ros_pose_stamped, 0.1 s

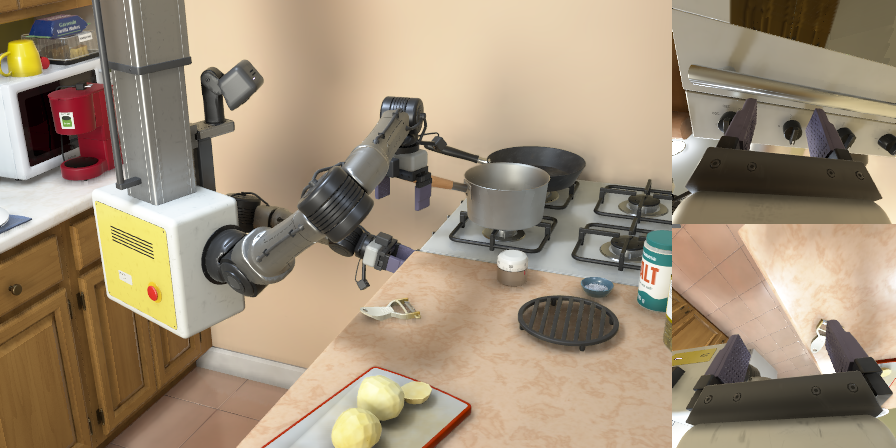R 290 -430 1109, 0 0 -100, 0 -100 0, 94. L 538 -247 815, 33 -92 -24, 94 34 -3, 62. Base. Camera -969 -1449 1727, 67 64 -39, 68 -73 -3
right_pose: {position: {x: 0.2896, y: -0.4296, z: 1.1094}, orientation: {x: -1.000, y: 0.000, z: 0.000, w: 0.000}}
right_gripper: {position: 0.0940}
left_pose: {position: {x: 0.5379, y: -0.2467, z: 0.8146}, orientation: {x: 0.445, y: 0.648, z: -0.363, w: 0.500}}
left_gripper: {position: 0.0620}
base: {forward: 0.0000, left: 0.0000, turn_left: 0.000}

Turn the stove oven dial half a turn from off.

right_pose: {position: {x: 0.2895, y: -0.4301, z: 1.1095}, orientation: {x: -1.000, y: 0.000, z: 0.000, w: 0.000}}
left_pose: {position: {x: 0.5140, y: -0.2634, z: 0.8356}, orientation: {x: 0.427, y: 0.629, z: -0.391, w: 0.519}}
